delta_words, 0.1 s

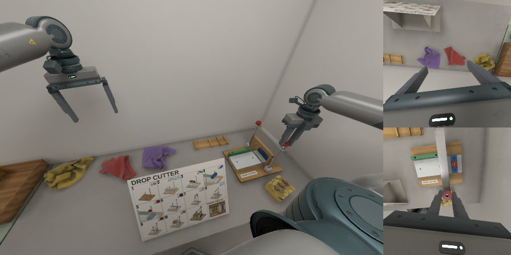R 472 473 440, 0 100 0, 100 0 0, 30. L -380 286 425, 0 100 0, -89 0 -46, 128. Base. Camera 1571, 0 64 76, 100 0 0

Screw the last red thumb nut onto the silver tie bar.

R left 1 down 7 tipaway 0 close 14 L right 0 B500500500
